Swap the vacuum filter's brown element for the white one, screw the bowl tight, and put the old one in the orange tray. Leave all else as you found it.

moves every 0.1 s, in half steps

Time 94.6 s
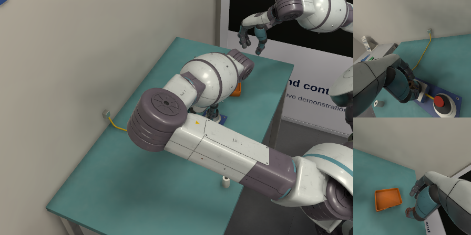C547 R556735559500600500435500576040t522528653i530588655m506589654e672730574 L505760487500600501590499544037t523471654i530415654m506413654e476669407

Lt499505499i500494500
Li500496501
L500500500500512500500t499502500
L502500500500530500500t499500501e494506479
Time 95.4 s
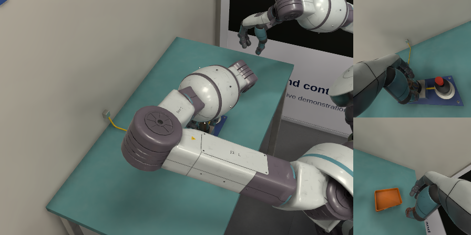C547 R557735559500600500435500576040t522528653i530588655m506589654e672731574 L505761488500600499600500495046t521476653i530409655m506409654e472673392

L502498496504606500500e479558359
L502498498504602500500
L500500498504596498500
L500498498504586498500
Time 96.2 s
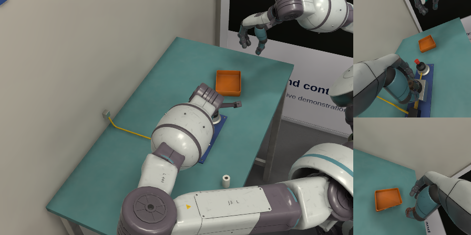C547 R556735559500600500435500576040t522528653i530588655m506589654e672730574 L506761486499600499512500401046t521476653i530409655m506409654e470691353

L498498500502564496500
L498498500502564496500e494526499
L498498500500564498500
L496500500500566498500
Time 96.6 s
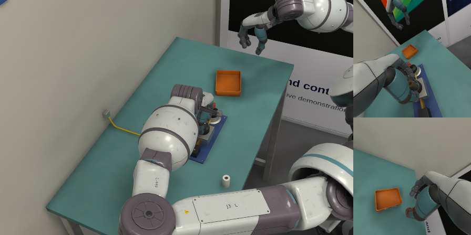C547 R556735559500600500435500576040t522528653i530588655m506589654e672730574 L506761486499600500465500406046t521476653i530409655m506409654e469695353

L498500500500570498500
L498500500500574498500
L498500502498578498500e483514562
L496500502498588498500
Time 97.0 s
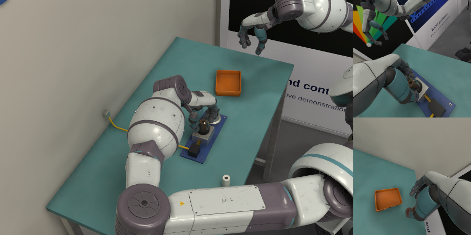C547 R556735559500600500435500576040t522528653i530588655m506589654e672731574 L505761486499600501421500438046t521476653i530409655m506409654e466698362

L496500502498598498500
L498498502498604500500
L500500504498608500500e493500619
L500500504496608500500
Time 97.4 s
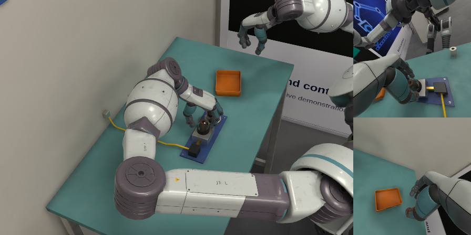C547 R556735559500600500435500576040t522528653i530588655m506589654e672730574 L504761486500600502400500509046t521475653i530409655m506409654e464698383

L498502504496608502500
L498500504496608502500
L500498504496608502500t500497500i500502500m500501501
L500498504498608502500t500494500i500505500m500504501
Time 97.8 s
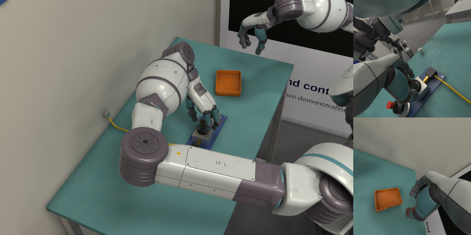C547 R556735559500600500435500576040t522528653i530588655m506589654e672730574 L504761487501600501436500577045t521475653i530409655m506409654e465696404

L502500502498604504500m500505500e525454566
L502500502498584504500t500495500i499500500m500506500
L502496502498560504500t500495500i500498500m500501500
L498498500498532502500t500495500
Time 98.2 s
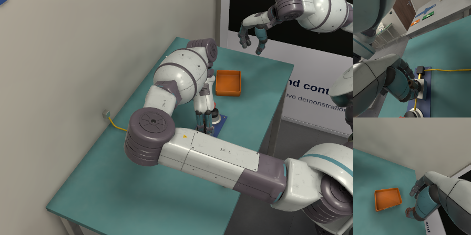C547 R557735559500600500435500576040t522528653i530588655m506589654e672731574 L505761487501600501493499600036t522468654i530411655m506413655e469690413

L498498500498512502500t500495499i500505500m500504499
Lt501485496i500512498m500508498
L500500500t501484495i500512497
L500500500500494500500i500509498m501508498
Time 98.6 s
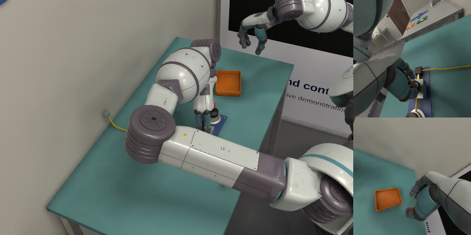C547 R556735559500600500435500576040t522528653i530588655m506589654e672731574 L504761487500600500499500600032t522467653i530415654m505414655e469690414

L500500500500478500500t501482495i499510497m501508497
L500498500500456500500t501480494i499511497m501509497
L500498498500426500500
L500498498500404500500t502479494i499512497
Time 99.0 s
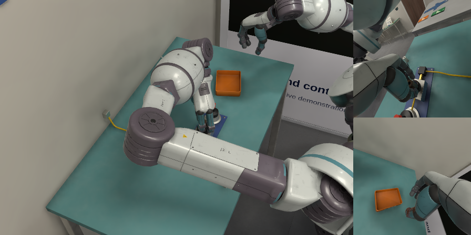C547 R556735559500600500435500576040t522528653i530588655m506589654e672731574 L504761487500600500467500594031t522466653i530415654m506414655e469690411

L500498498502394500500t502477493i499514496m500510496e485510435
L500498498502392498500t502474492i499516496m500512496
L500498500502392498500t502473491i499517495
L502498502502392498500
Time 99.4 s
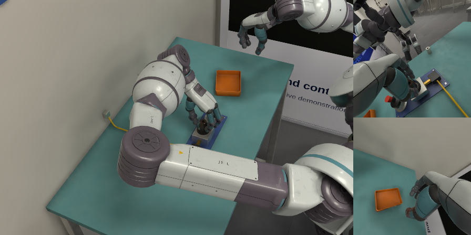C547 R556735558500600500435500576040t522528653i530588655m506589654e672731574 L504761486499600499410500544031t523465653i530415654m505414654e466691395

L502498502502392500500t501473491
L500498502504392500500
L500498502504392500500e506512385
L500498504504394500500
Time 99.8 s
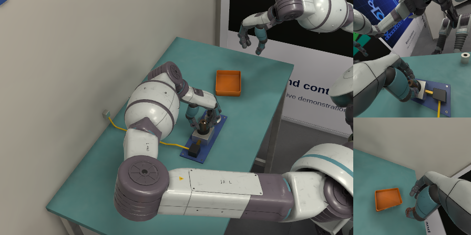C547 R557735558500600500435500576040t522528653i530588655m506589654e672731574 L505761485499600498406498466030t524465653i530415654m505415654e466692373

L500498504504404500500
L499498506504414500500
L499498506504424500500t498473491
L498498504504432502500
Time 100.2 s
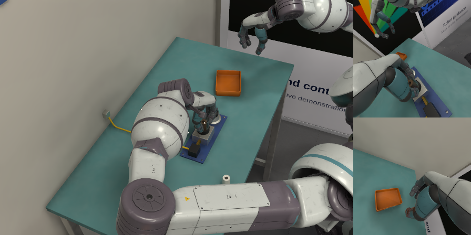C547 R557735558500600500435500576040t522528653i530588655m506589654e672731574 L506761486500600498445499416030t525466653i530415654m505415654e470688357

L498498504504438502500
L496498504502440502500
L496498504502440502500e517462492
L496498504502440502500
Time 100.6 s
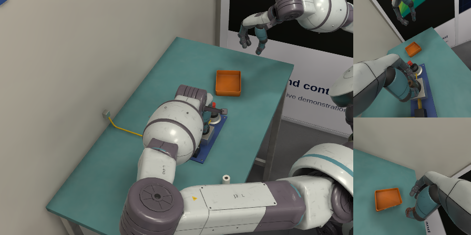C547 R557735559500600500435500576040t522528653i530588655m506589654e672731574 L506761486501600499488499401030t524466653i530415654m505415654e474680353

L496498504500442502500e507474509
L496498504500440502500t497472491e494504517
L496500504500432502500e481526528
L494498503500426502500e475534545
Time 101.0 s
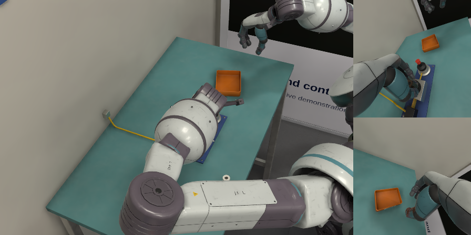C547 R557735559500600500435500576040t522528653i530588655m506589654e672731574 L507761486501600500533499406030t523466653i530415654m505415654e473680356

L494500503500420502500e475528569
L494500503500410504500e486490596
L492500503498402502500
L492500503496398502500e513440635
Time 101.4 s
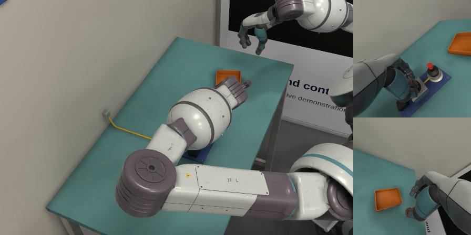C547 R557735559500600500435500576040t522528653i530588655m506589654e672731574 L506761487502600501583499445031t522467653i530416654m505415654e470679375

L492500501496394502500e521446641
L494500499496392504500e525456634
L494500499496398504500t499481495i500510498m501507498
L496500498496416502500t500495499i500502500m500502500e519484586
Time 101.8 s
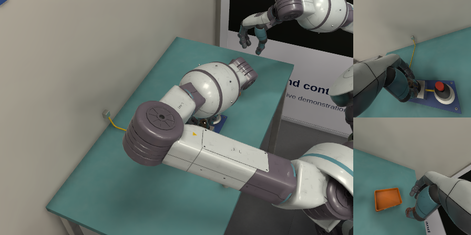C547 R557736559500600500435500576040t522528653i530588655m506589654e672730574 L506760488501600502598499519031t521467653i530416654m505415654e474670400

L496498496496442502500t501500500i500499500m500499500
L498500496496470502500t501500500
Lt500499500i500499500m500499500
Lt500499499i500498500m500498500
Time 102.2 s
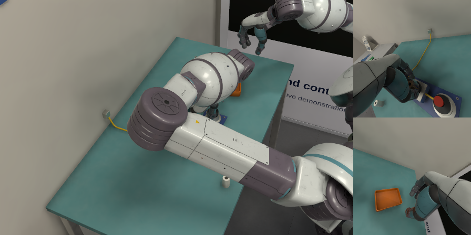C547 R556735559500600500435500576040t522528653i530588655m506589654e672730574 L505760487500600501589500545035t522470654i530415654m505414654e476669408

Lt500502499i500495500m500496500
Lt500506499i500493500m500495500
Lt500506500
L500500500500508500500t500503500i500498500
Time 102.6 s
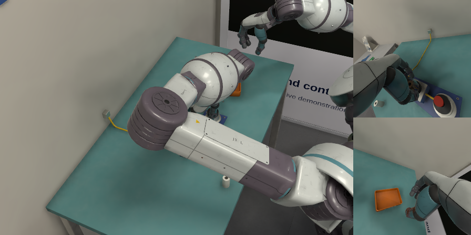C547 R556735559500600500435500576040t522528653i530588655m506589654e672730574 L505760487500600500590500545045t522474653i530409654m505410655e476669408

L500500500500526500500i500501501e494506481
L502500498500550500500
L502500498500578498500i500501500e482516428
L502498498502598498500
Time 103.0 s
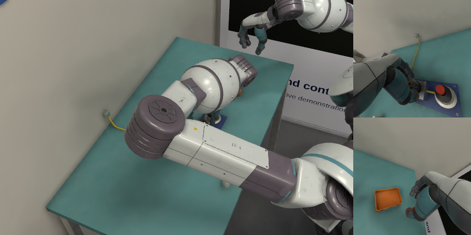C547 R556735559500600500435500576040t522528653i530588655m506589654e672731574 L505761487500600499599500511047t522476653i530409655m505409655e474671400

L502498496502606500500
L502500496504606500500e477556362
L502500498504602498500
L500498498504598498500
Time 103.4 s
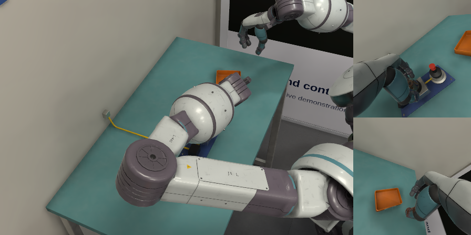C547 R557735559500600500435500576040t522528653i530588655m506589654e672731574 L506761487500600498584499446047t522476653i530409654m505409655e470680374

L500498498504590500500
L500498498504580498500
L498498500504574498500
L496498500504570498500
